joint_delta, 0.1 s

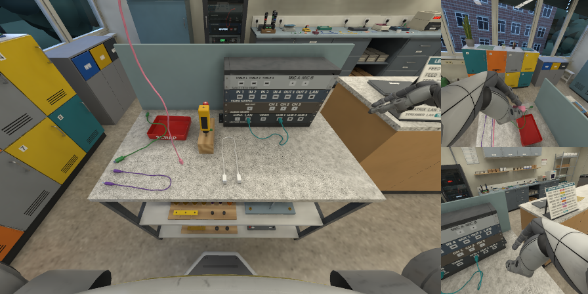R joints 125 124 -117 117 -99 48 -101, 519 -472 1162, 45 45 -77, 71 -70 0, 14, tips 15 29 134, 16 73 135, 7 47 80, -11 43 71. L joints 151 56 -105 97 -84 108 -25, 528 159 1423, 67 0 -75, 1 -100 0, 0, tips 16 -37 135, 24 -58 137, 7 -49 68, -11 -47 60. Torso joints 714. Base. Head 0 48. Camera 132 -2 1411, 67 0 -74, 0 -100 0

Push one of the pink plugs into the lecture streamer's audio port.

R500500500500500500500499t500500500i500500500m500500500r500500500 L500500500500500500500499t507482494i497521491r500500500 B500500500 E500499
